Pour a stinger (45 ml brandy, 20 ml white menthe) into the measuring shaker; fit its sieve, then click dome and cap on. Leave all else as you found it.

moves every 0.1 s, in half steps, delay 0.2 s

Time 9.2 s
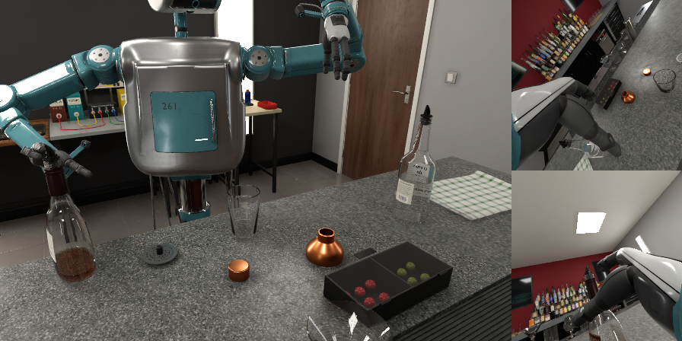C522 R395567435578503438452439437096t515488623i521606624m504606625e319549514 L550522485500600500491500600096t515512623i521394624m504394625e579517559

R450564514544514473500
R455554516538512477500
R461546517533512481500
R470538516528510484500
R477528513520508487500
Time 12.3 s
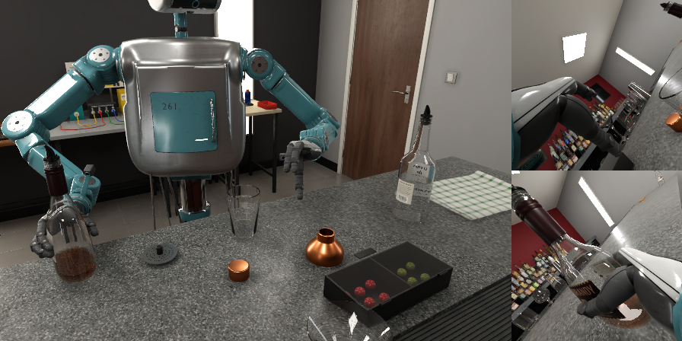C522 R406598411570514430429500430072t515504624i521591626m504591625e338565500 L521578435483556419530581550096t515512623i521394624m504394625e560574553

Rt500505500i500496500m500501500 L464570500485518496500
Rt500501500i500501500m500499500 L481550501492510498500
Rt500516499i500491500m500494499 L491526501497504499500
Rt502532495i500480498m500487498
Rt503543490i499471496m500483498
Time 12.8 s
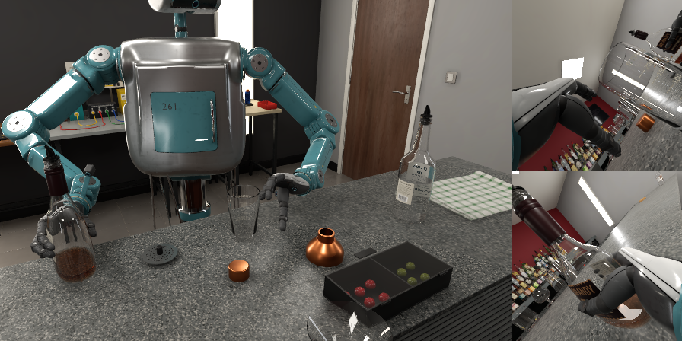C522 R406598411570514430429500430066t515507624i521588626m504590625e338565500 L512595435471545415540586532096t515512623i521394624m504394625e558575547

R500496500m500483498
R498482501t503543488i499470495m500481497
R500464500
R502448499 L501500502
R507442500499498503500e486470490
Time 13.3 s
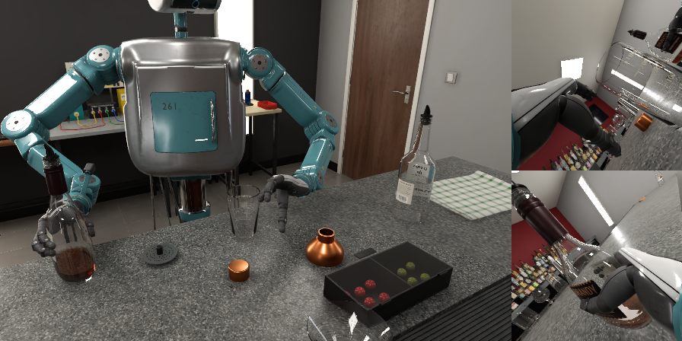C522 R406596411570514430429501430061t514511624i520586625m504588625e338565500 L511596434471545415540586532096t515512623i521394624m504394625e558576547

R526452499496492505500e497478485
R552466499492486510500e516492480
R581480499488480515500e533504473
R598486499487476516500e545508467
R609492502486472519500e553510464
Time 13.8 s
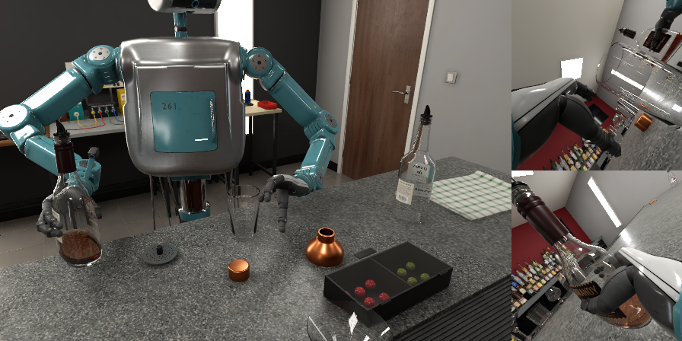C522 R416585411575515436436492424061t514511624i521586625m504588625e339560496 L512595435471545415540586532096t515512623i521394624m504394625e558575547

R609492502486474519500e557508462
R609492502486476519500e561504462
R608492503484478520500t506542489e565502464
R602490502485480517500e565500468
R589492500487484516500e562498473
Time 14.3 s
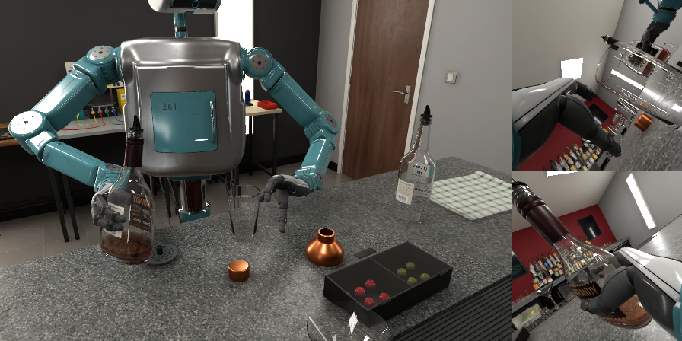C522 R443584411584520450456474414061t514511624i521586625m504588625e351563488 L512596435471545415540586532096t515512623i521394624m504394625e558576547

R569496499484488520500e553496479
R550498496481492522500e542494484
R529500493477496523500e528494488
R512504492473496525500e518494491
R499504491472498523500e508496494
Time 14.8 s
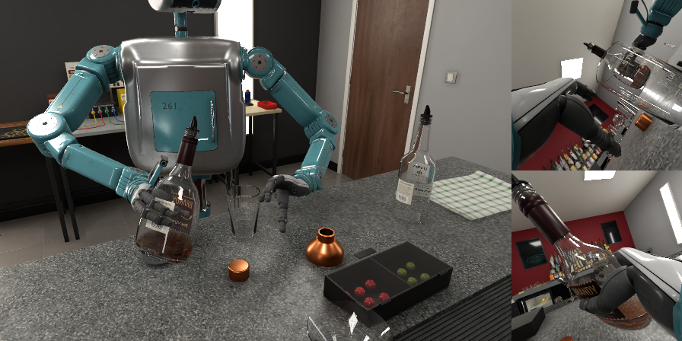C522 R463584410585529456473452416061t515511624i521586625m504588625e368562481 L512596435471545415540586532096t515512623i521394624m504394625e558575547

R493504490472500523500e507496496
R493504493472500523500e505496497
R494502494471500524500e504494495
R495504496472500526500e504496495 L500500500
R495504496473500525500
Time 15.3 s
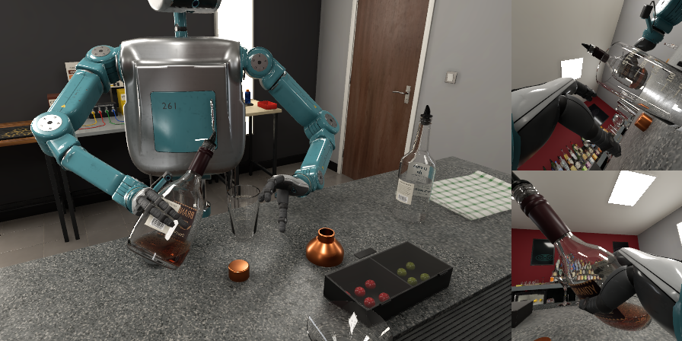C522 R462586408578535449487428432061t516510624i520586625m504587625e370561480 L512596435471545415540586532096t515512623i521394624m504394625e558575547

R495502496472500523500
R496502498472500523500
R497504499472500523500
R497504499474500522500
R498502501481500518500t501544488
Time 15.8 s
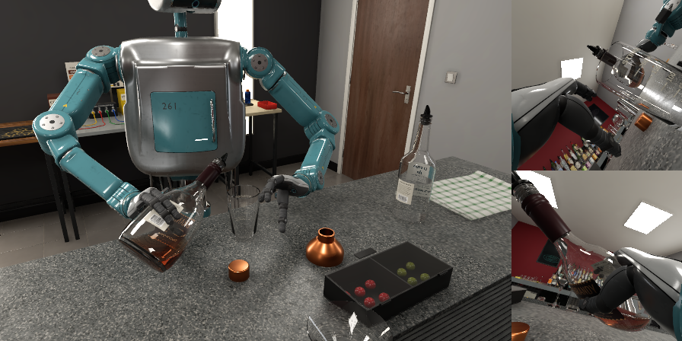C522 R461588406570537439505412453061t517510624i520586625m504587625e371561480 L512596434471545415540586532096t515512623i521394624m504394625e558575547

R500500500486500512500
R500498500493500507500
Re501494494
hold
hold
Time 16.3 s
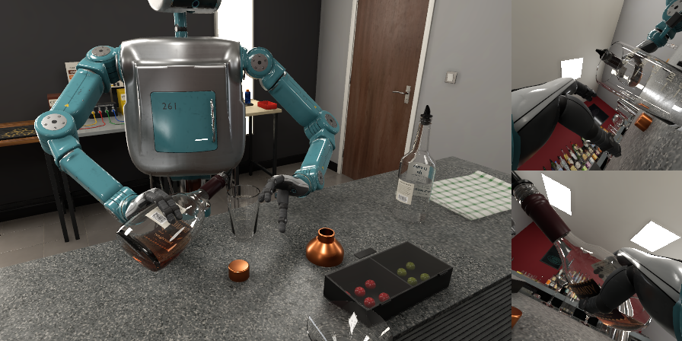C522 R461588406567536435514408463061t517510624i521586625m504587625e372560479 L512596434471545415540586532096t515512623i521394624m504394625e558575547

R498490501493502504500
R497484499485504510500
R498478497479504516500t500543488
R498476497477504520500
R499472498476504521500
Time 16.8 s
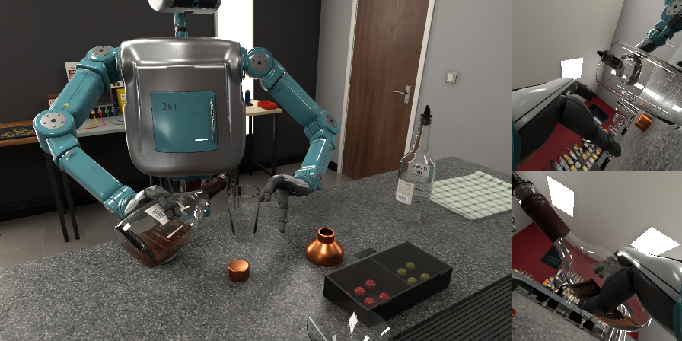C522 R460586406564535432517407469061t517510624i521586625m504587625e372559479 L512596434471545415540586532096t515512623i521394624m504394625e558576547

R497468499473504521500
R499460503473502521500e489472488
R503456505474500522500e488472489
R507452507474500522500e486470490
R507452510476500521500
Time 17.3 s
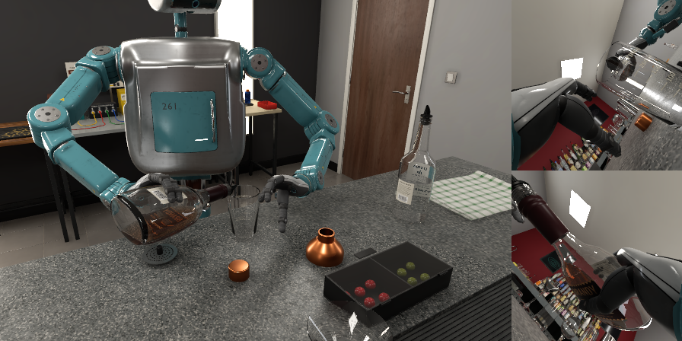C522 R460578405556529422534407490061t515510624i521585625m504587625e370555477 L512596434471545415540586532096t515512623i521394624m504394625e558576547

R506458508481498518500
R504464507484498513500
R503480505491500508500
hold
hold
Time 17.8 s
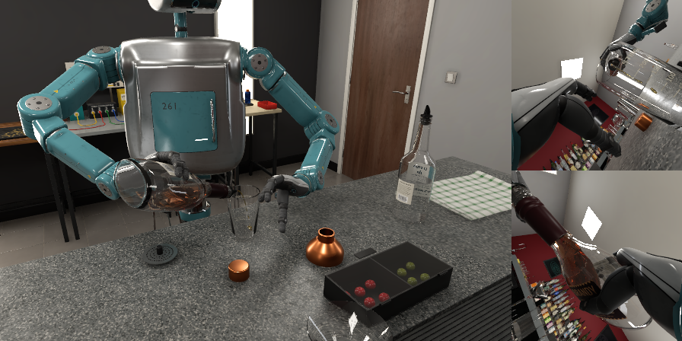C522 R461568407552522418549413507061t515510624i521585626m504587625e366549475 L512596434471545415540586532096t515512623i521394624m504394625e558575547

hold
hold
hold
hold
hold
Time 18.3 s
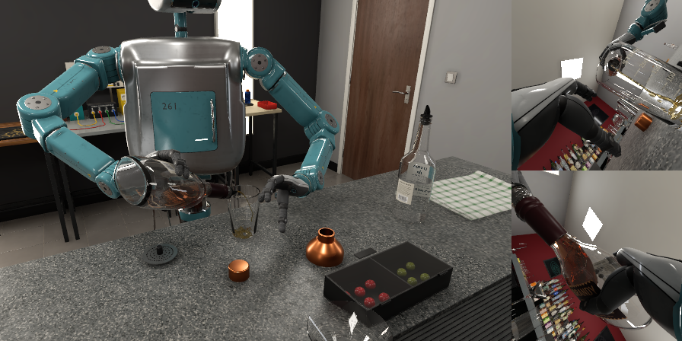C522 R461568407552522417550413508061t515510624i521585626m504587625e366548475 L512596434471545415540586532096t515512623i521394624m504394625e558576547

hold
hold
hold
hold
hold
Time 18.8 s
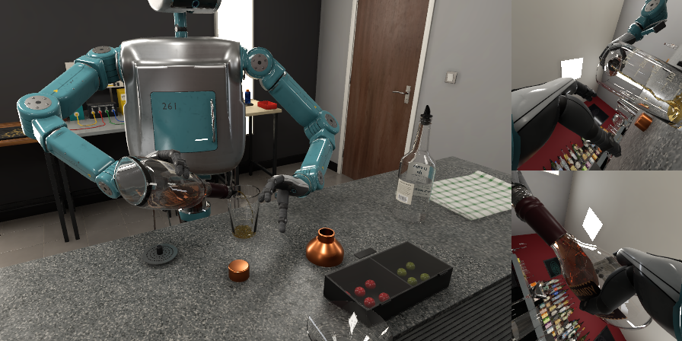C522 R461568407552522417550413508061t515510624i521585626m504587625e366548475 L512596434471545415540586532096t515512623i521394624m504394625e558576547

hold
hold
hold
hold
hold
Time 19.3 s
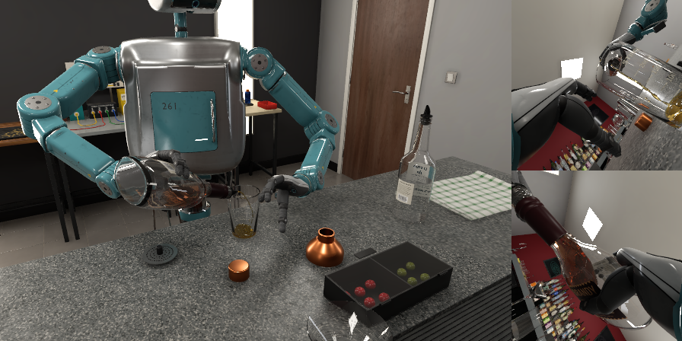C522 R461568407552522417549413508061t515510624i521585626m504587625e366548475 L512596434471545415540586532096t515512623i521394624m504394625e558575547

Rt503544489
hold
hold
hold
hold
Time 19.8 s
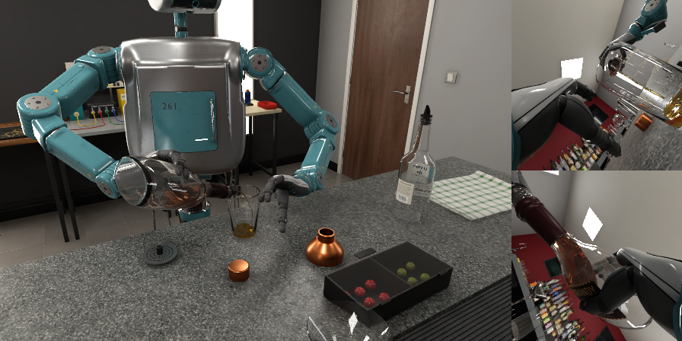C522 R461568407552522417549413508061t515510624i521585626m504587625e366548475 L512596434471545415540586532096t515512623i521394624m504394625e558576547

hold
hold
hold
hold
hold
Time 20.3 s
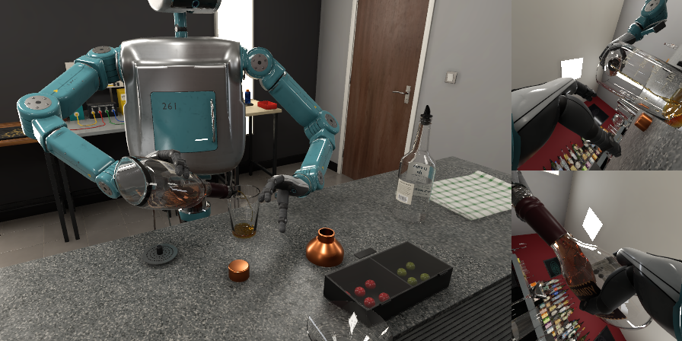C522 R461568407552522417550413508061t515510624i521585626m504587625e366548475 L512596434471545415540586532096t515512623i521394624m504394625e558576547

Rt504544488
hold
hold
hold
hold
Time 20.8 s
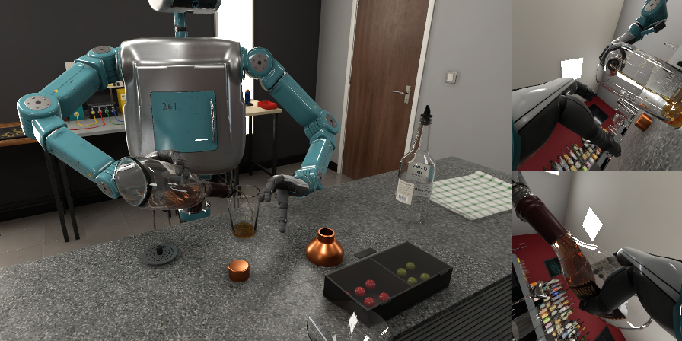C522 R461568407552522417549413508061t516510624i521585626m504587625e366548475 L512596434471545415540586532096t515512623i521394624m504394625e558576547

hold
hold
hold
hold
hold
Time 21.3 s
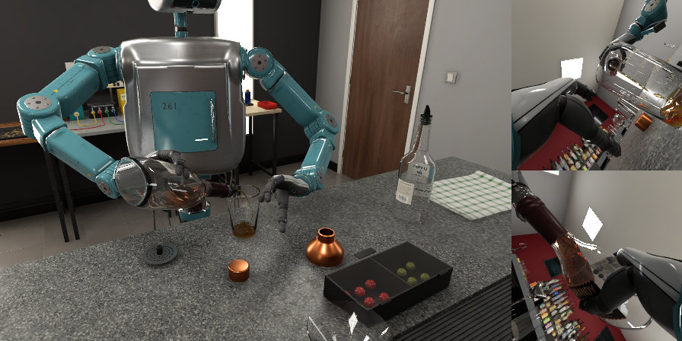C522 R461568407552522417550413508061t516510624i521585626m504587625e366548475 L512596434471545415540586532096t515512623i521394624m504394625e558576547

hold
hold
hold
hold
hold
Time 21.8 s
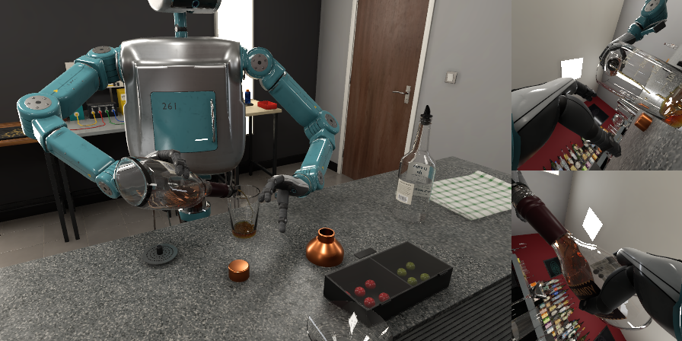C522 R461568407552522417549413508061t516510624i521585626m504587625e366548475 L512596434471545415540586532096t515512623i521394624m504394625e558576547

hold
hold
hold
hold
hold
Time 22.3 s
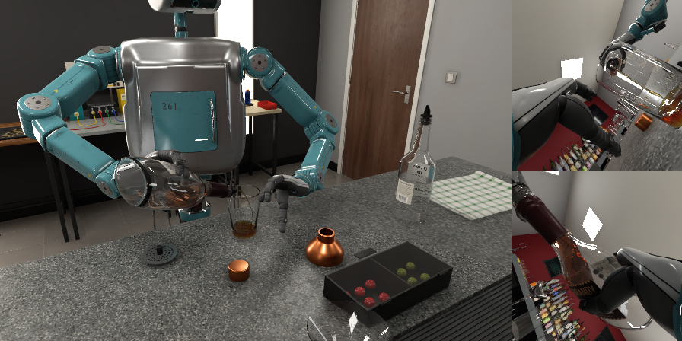C522 R461568407552522417549413508061t516510624i521585626m504587625e366548475 L512596434471545415540586532096t515512623i521394624m504394625e558576547

hold
hold
hold
hold
hold
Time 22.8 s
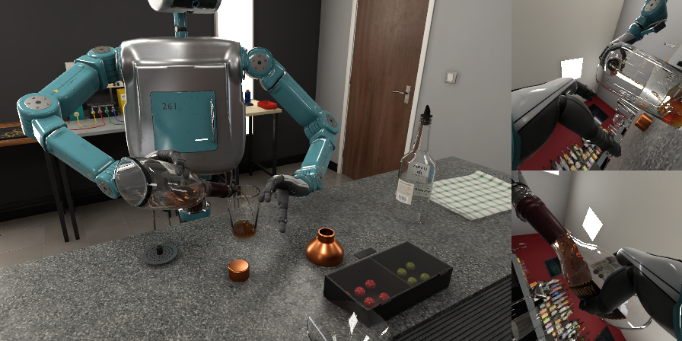C522 R461568407552522417549413508061t516510624i521585626m504587625e366548475 L512596434471545415540586532096t515512623i521394624m504394625e558576547

R495516496511500491500
R492536491521500484500
R491546489524500482500
R493544493524500482500e515520504
R495540496524500479500
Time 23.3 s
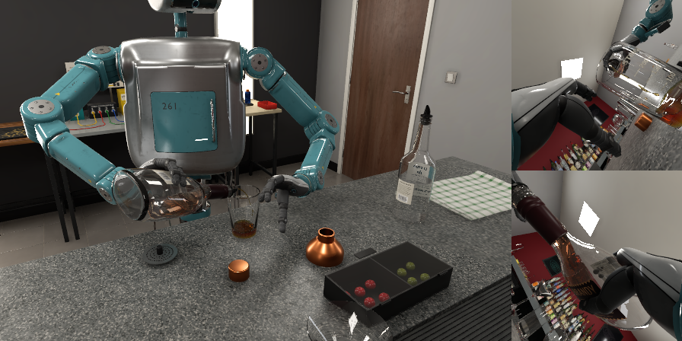C522 R460573405554526420543410499061t516510624i521585626m504587625e367551476 L512596434471545415540586532096t515512623i521394624m504394625e558576547

R496534498524500479500
R500530500525500481500
R501530502524500482500
R504528507524502482500
R506526508522502483500
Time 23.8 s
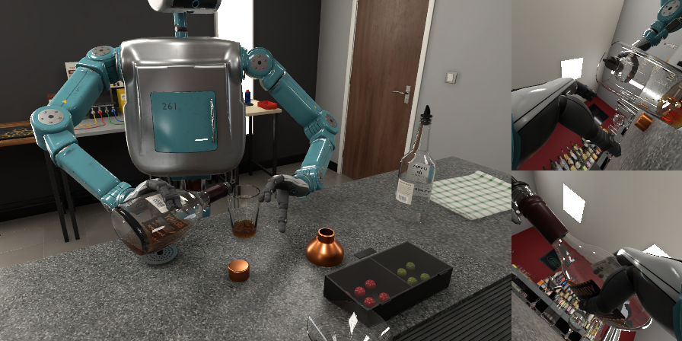C522 R460584405560533427523406477061t516510624i521585626m504587625e372558478 L512596434471545415540586532096t515512623i521394624m504394625e558576547

R504516507514500488500
R499504503
Rt501545488m501483496
hold
hold
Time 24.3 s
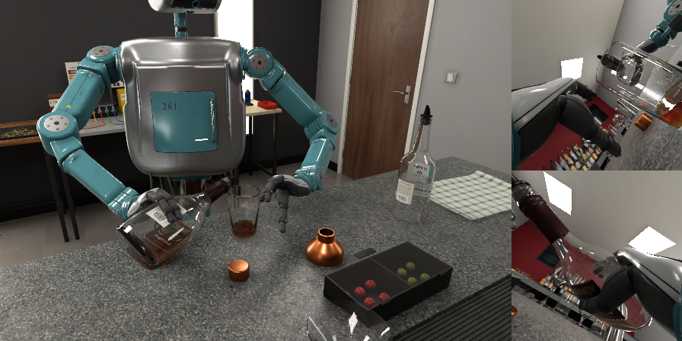C522 R461588406563535431514407467061t516510624i521585625m504587625e373561480 L512596434471545415540586532096t515512623i521394624m504394625e558576547

hold
R500496500505500497500 L515496512499496506500
R500494500510498493500 L531492525499492513500
R499494503517498486500 L548486543499488520500
R501492504522498483500 L562482553501484526500
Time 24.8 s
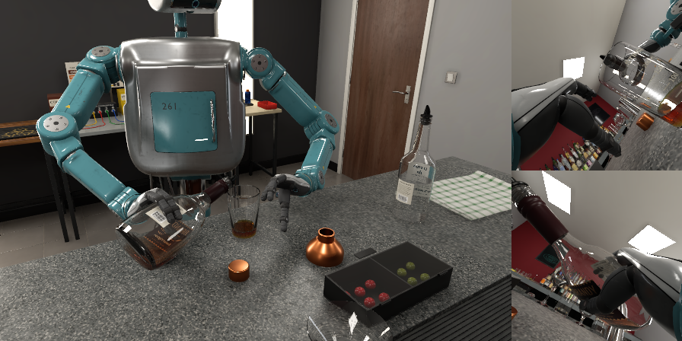C522 R461588406564535432513407464061t515510624i521585626m504587625e373561480 L514595436472544415537587533096t515512623i521394624m504394625e558576548

R502494506527498479500e493496497 L571480559501482531500
R502490503526498478500 L573480562498480533500
R502490503526496478500 L573480562498480533500
R501492504528496477500 L572482560498480533500
R502492506528498477500 L571482559498480533500
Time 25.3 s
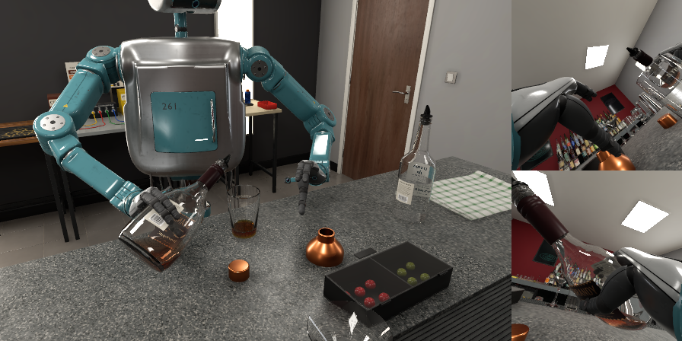C522 R461587407572537441497416445061t515510624i521585626m504587625e371561480 L531590450475537411508593536096t515512623i521394624m504394625e560574566

R503492505528500477500 L569484557498480533500
R504492507526500478500 L568484555498478533500
R506492508526498478500 L566484555498478533500
R505492511526498478500 L564484556497478531500
R502488511528500477500 L563486554497480531500
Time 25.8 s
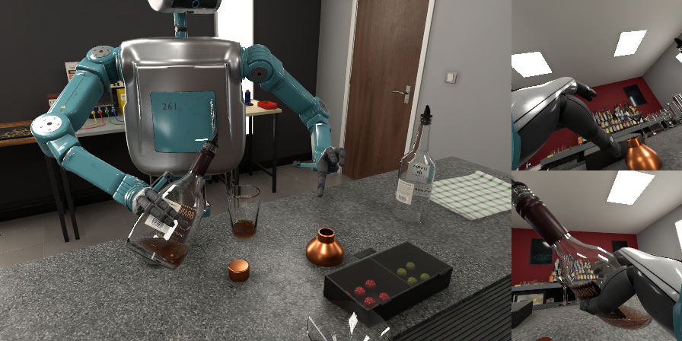C522 R463585409581533452481438424061t514510624i521585625m504587625e369562481 L552584466482529406471590533096t515512623i521394624m504394625e556570586

R491490511528504477500t505544489e485498503 L561488551498480533500
R475494509524506479500e476498507 L558490550498478533500
R456498506521506481500e465502512 L554490548497478531500
R437498503517508482500e453502517 L550492546497478531500
R417500502513514484500e442500522 L547494541497480531500
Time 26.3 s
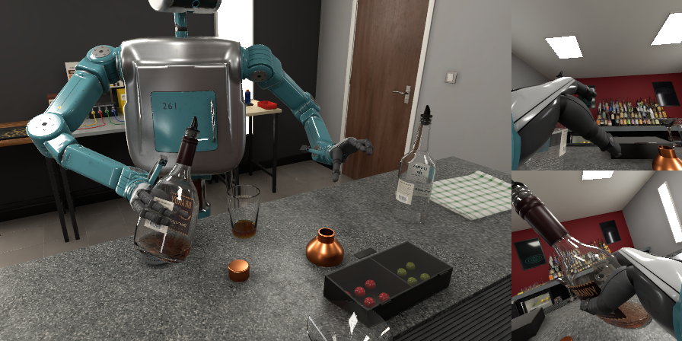C522 R459584411586526456467462413061t514510624i521585625m504587625e364563483 L568581480492524403441577524096t515512623i521394624m504394625e548568598

R402502501513518484500e437498528 L546496539497480531500
R393504499515520483500e435496532 L546498537497480531500
R392504500515522483500t506544489e436494533 L547500534495480532500
R390504501515526483500e441492534 L549502530495482532500
R393504502516526484500e446488534 L549502527496484534500
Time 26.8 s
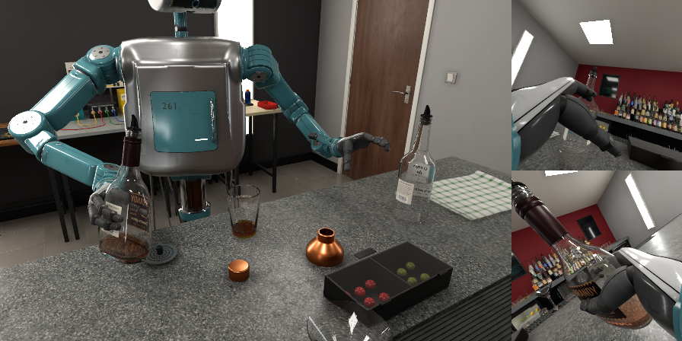C522 R436584411583519447451479416061t514510624i521585625m504587625e350563489 L580580489502521402420559511096t515512623i521394624m504394625e540570604

R399504500514526486500e453486531 L551504526494486535500
R410510502514524488500e460486527 L552508523492486534500
R435518500509516492500 L555510518492488534500
R464530500505510497500 L555512514493490536500
R486536500502504499500 L554512509494492535500
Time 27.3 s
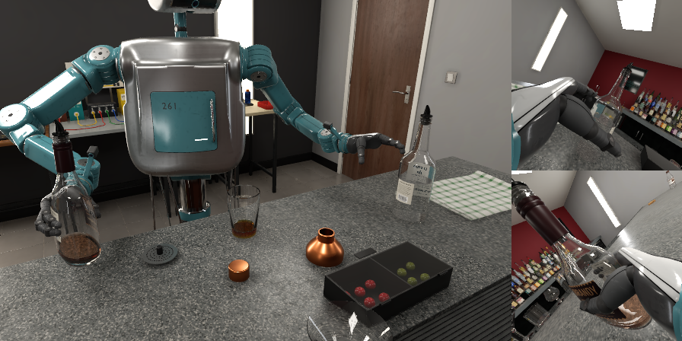C522 R409586411571516432431498428061t514510624i521585625m504587625e337560498 L594581495509517402405531497096t515512623i521394624m504394625e535572605

R498538501 L550514507493494533500
R501534502 L539512505493496526500
R501528502502500499500t505534493i499478497m500486497 L528508503495496518500
R500518500t502512500i500492500m500495500 L516504502
Rt500499500i500501500m500501500
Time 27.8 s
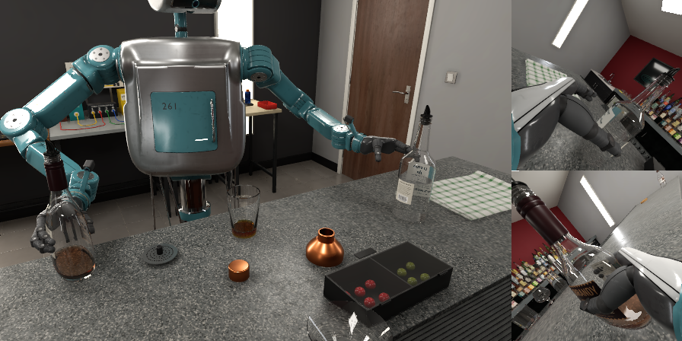C522 R406596411570516430429500429061t514510624i521585625m504587625e337563500 L606584497510514401400502491096t515512623i521394624m504394625e545566604

L501500502
Rt500499500i500502500m500502500
R498502501t500499500i500502500m500502500
Rt500494500i500505500m500506500
Rt501487500i500511500m500510500
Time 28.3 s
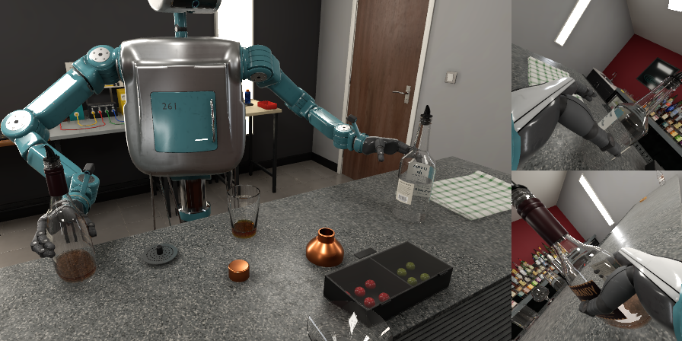C522 R406597411570516430429500429067t514507624i521588626m504590626e338564500 L607584497510514401401500490096t515512623i521394624m504394625e546565604

Rt501485500i500514500m500514500
Rt501485499i501512499m500511500
Ri501507499
Ri500503499
Rt500499500
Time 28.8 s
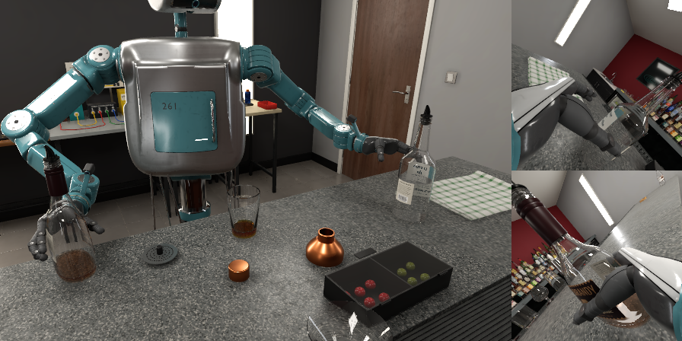C522 R406598411570516430429500429096t515489623i521604625m504605626e338564500 L607584497510514402401501490096t515512623i521394624m504394625e546565604

hold
hold
hold
R489496512 L501504487
R475492527i501504499 L502510474
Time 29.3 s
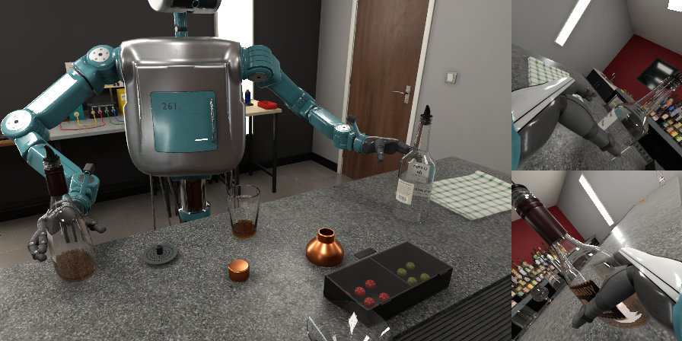C522 R406598411570516430429500429096t515487623i521603625m504606626e338564500 L607584497510514402401501490096t515512623i521394624m504394625e546565604

R455488544t500501500 L504514456
R442482558i500502499 L504518442e525520452
R440478564497500502500 L506520433e527522443
R446478567494500506500 L507522431e528520441
R468480567489498512500t500499500 L507518438e524516446
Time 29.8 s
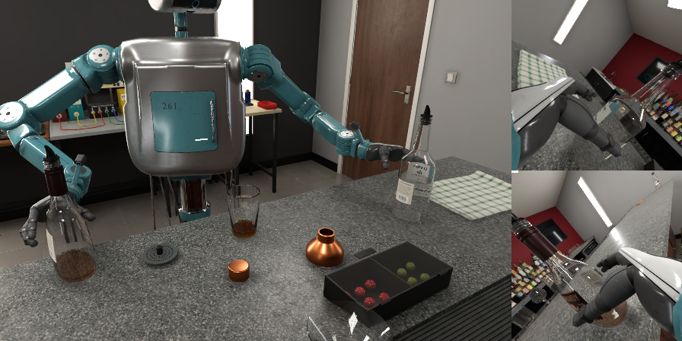C522 R396594421570516430429500429096t515488623i521606624m504606626e329560507 L608588487510513401401501490096t515512623i521394624m504394625e550568597

R489482563483496518500 L504512449t500498501i500502501m500503500e518512454
R506484559478496524500 L503508462501500502500t500496501i500505501m500505500e513508465
R516488557475496527500 L503506472t500496501m500505500e509504474
R528490549475494527500 L502504484t500494501i500506500m500505500
R536490539475494527500 Lt500497500i500505500m500505500
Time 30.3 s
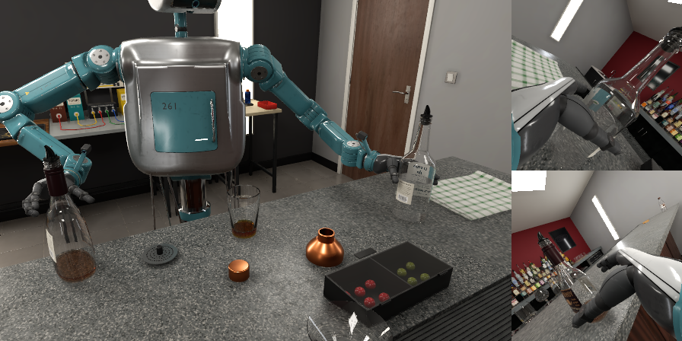C522 R391590438568518429432479430096t515487623i521606624m504606626e320554517 L610591473510514401401500490096t515509624i521398625m504397625e555572583

R542490530475492527500 Lt500499500i500505500m500505500
R549492523473490525500e516520484 Li500499500m500505500
R555494514473488525500 Lm500505500
R561492505476486526500 Lm500505500
R564492498476484526500 Lm500505500
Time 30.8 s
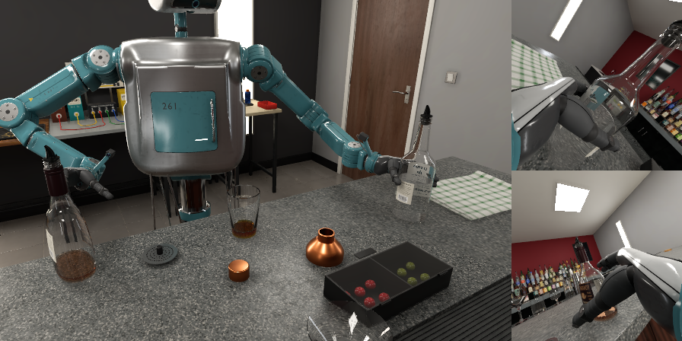C522 R402587447569518429446447434096t515487623i521606624m504606626e323558517 L610592472510514402401500490088t516507624i521402625m504405625e556573581

R568496493476484526500 Lt500491502i500506501m500502500
R570496489476484526500 Lt500473502i499517502m500508500
R570496487478484524500 L500498500t501457499i499528501m500514499
R571498484479484526500e535508462 L502484499t502454496i499529499m500517498
R572500481479486526500e535504459 L502466499i500529499m500518498
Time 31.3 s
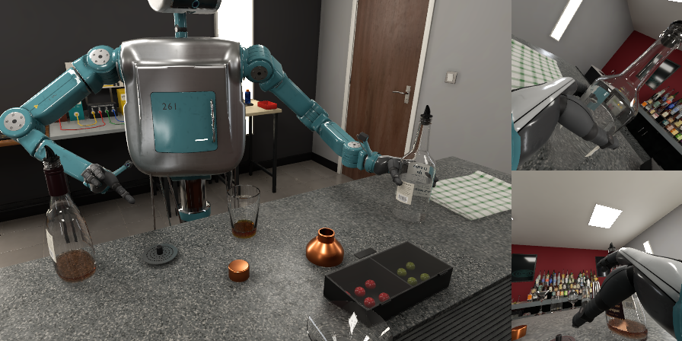C522 R421586445574520436473422444096t515487623i521606624m504606626e332565508 L610592472510514402401500490080t515502625i521406626m504407625e556573582

R568500479477486527500 L500448500
R566500480478484529500 L492440498499502498500t508455496i500526500
R564500477480484528500 L471444493501504494500t510455496i500525500
R565502476480486528500 L450458486502508489500
R567504474480486528500 L425474478504512485500
